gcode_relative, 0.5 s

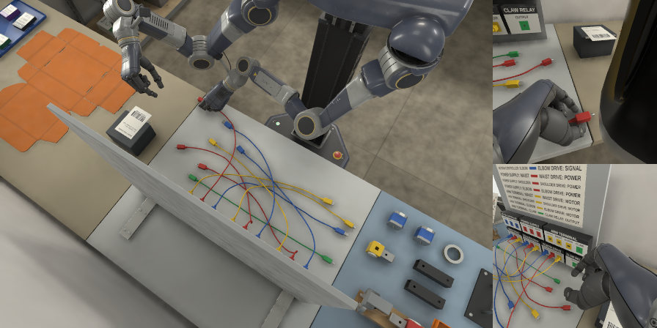R 415 -367 272, -1 62 -79, 96 23 17, 11, tips 15 28 124, 15 66 126, 7 44 74, -10 40 66, -21 39 60. L 256 -355 15, 3 -60 -80, -100 -4 0, 12, tips 15 -28 124, 15 -66 126, 6 -43 74, -10 -40 66, -22 -39 60. Base. Camera 739 180 1056, -31 -23 -92, -54 84 -3

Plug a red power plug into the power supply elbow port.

T1 G91 G1 X0.0 Y0.0 Z0.0 A0.0 B0.0 C0.0 S11.1
T2 G91 G1 X0.0 Y0.0 Z0.0 A0.0 B0.0 C0.0 S0.8
T2 M100 (thumb) 1.1 -7.5 0.5
T2 M100 (index) 1.0 10.0 0.3
